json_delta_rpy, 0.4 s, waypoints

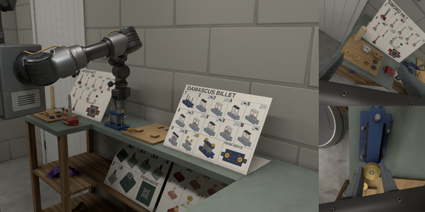R 564 -202 919, -1 0 -100, 99 11 -1, 30. L 350 426 1176, 73 -23 -64, 2 -93 36, 110. Base. Camera -618 -1226 1306, 81 54 -23, 56 -83 1

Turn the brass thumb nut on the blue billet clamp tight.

{"right": {"position": {"x": 1.1, "y": 0.6, "z": 0.0}, "rotation": {"roll": -0.2, "pitch": -0.5, "yaw": -51.1}, "grip": 0.01}, "left": {"position": {"x": 0.9, "y": -0.2, "z": -0.5}}, "base": {"forward": 0.0, "left": 0.0, "turn_left": 0.1}}
